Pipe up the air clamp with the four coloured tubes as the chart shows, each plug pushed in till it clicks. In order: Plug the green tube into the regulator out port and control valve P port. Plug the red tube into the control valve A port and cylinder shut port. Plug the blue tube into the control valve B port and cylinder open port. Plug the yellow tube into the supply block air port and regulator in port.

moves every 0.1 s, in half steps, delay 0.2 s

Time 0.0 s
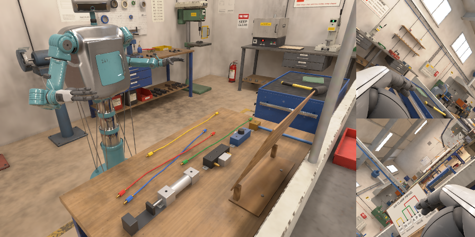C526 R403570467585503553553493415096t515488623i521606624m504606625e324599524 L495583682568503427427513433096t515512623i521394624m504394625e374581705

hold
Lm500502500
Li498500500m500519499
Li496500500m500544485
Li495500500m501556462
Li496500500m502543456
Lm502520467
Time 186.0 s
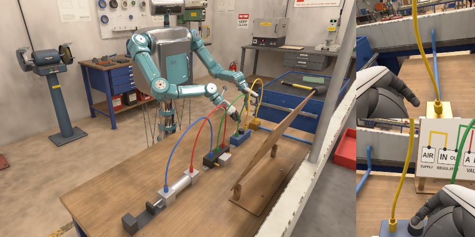C526 R573633521551584519536499407018t515525624i515571625m506544570e470587524 L606632557485585450404500528018t515475624i515428625m506457570e567597655

R429488538505500492500m500500502 L458488568487500505500m500500502
R446494530503500494500t500499500 L466494553492500503500
R470498517502500496500 L481500528
L495502508498500502500e500494514
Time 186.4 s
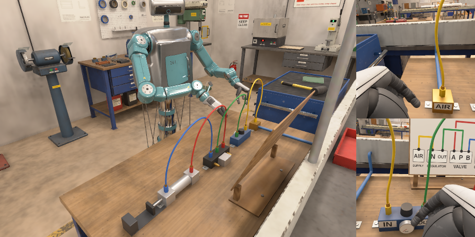C526 R557629530556580521537499407017t515524624i515570625m506544573e453591520 L597628573483580442404500528018t515476624i515430625m506457573e562598676

hold
hold
hold
hold
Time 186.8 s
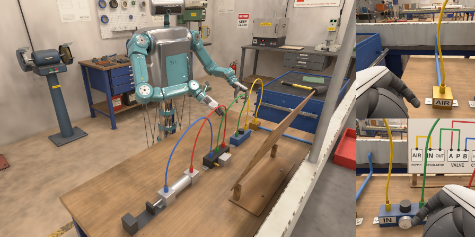C526 R555629531557579522537499407018t515524624i515570625m506544574e449592520 L596628575482579441404500529018t515476624i515430625m506457574e561597681

hold
hold
hold
hold
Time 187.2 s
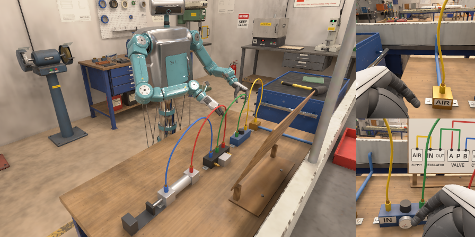C526 R555629531557579522537499407018t515524624i515570625m506544574e449592520 L596628575482579441404500529018t515476624i515430625m506457574e561597681

hold
hold
hold
hold
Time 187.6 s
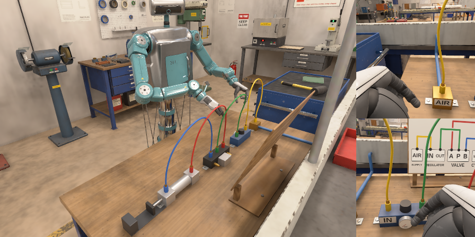C526 R555628531557579522537499407018t515524624i515570625m506544574e449592520 L596628575482579441404500529018t515476624i515430625m506457574e561597681

done
